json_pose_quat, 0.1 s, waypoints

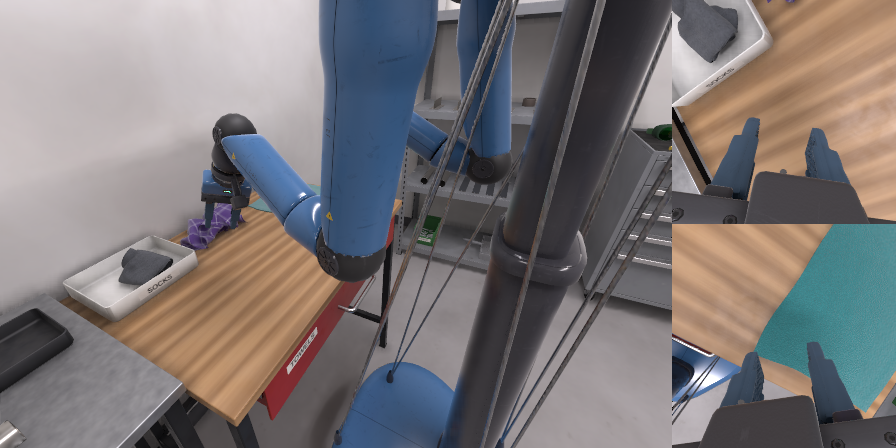R 347 -222 1028, 28 3 -96, 67 -72 17, 41. L 493 127 1025, 41 5 -91, -60 -74 -31, 43. Base. Camera -49 518 1361, 44 -74 -50, -87 -49 -4
{"right": {"position": [0.347, -0.222, 1.028], "rotation": [0.039, 0.918, 0.370, 0.136], "gripper": 0.041}, "left": {"position": [0.493, 0.127, 1.025], "rotation": [0.099, -0.913, 0.349, -0.189], "gripper": 0.043}, "base": [0.000, 0.000, 0.000]}

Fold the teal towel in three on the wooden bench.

{"right": {"position": [0.330, -0.208, 1.012], "rotation": [0.051, 0.876, 0.465, 0.122]}, "left": {"position": [0.440, 0.111, 1.009], "rotation": [0.094, -0.873, 0.450, -0.162]}}
